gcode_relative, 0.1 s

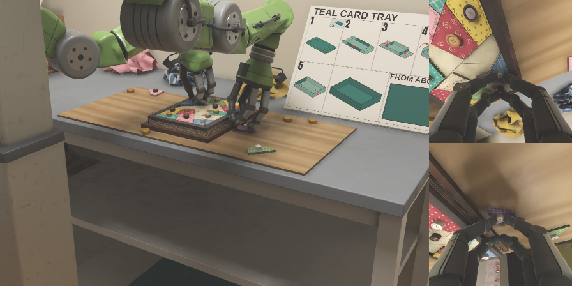R 504 -122 34, -32 13 -94, -39 -92 0, 10, tips 18 -13 147, 18 13 147, -18 5 147, -18 -8 146. L 571 51 58, 30 10 -95, 37 91 21, 8, tips 18 11 147, 18 -13 146, -18 -7 146, -18 7 146. Base. Camera -604 -762 476, 78 51 -37, 55 -84 0

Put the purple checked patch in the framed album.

T1 G91 G1 X-0.1 Y1.0 Z7.4 A0.5 B-0.1 C-1.0 S0.0
T2 G91 G1 X0.4 Y0.1 Z0.3 A0.0 B0.0 C0.0 S10.9
T2 M100 (thumb) 0.0 1.4 0.2
T2 M100 (index) 0.0 -1.1 0.1
T2 M100 (middle) 0.0 -1.2 0.2
T2 M100 (ring) 0.0 1.2 0.2
